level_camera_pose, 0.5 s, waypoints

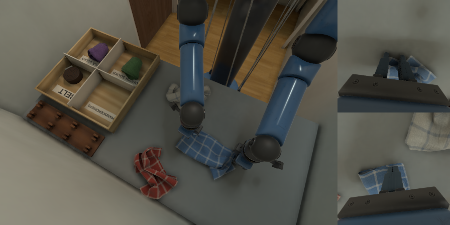R 57 701 202, 3 100 7, 58 -7 81, 2. L 252 715 85, 0 100 0, -60 0 -80, 27. Base. Camera 731, -4 93 37, 100 4 0
R514675301503600507558493581002 L563679271500600500440500420027 B500500500

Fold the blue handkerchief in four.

R514675301503600507558493581000 L563680271500600500440500420019
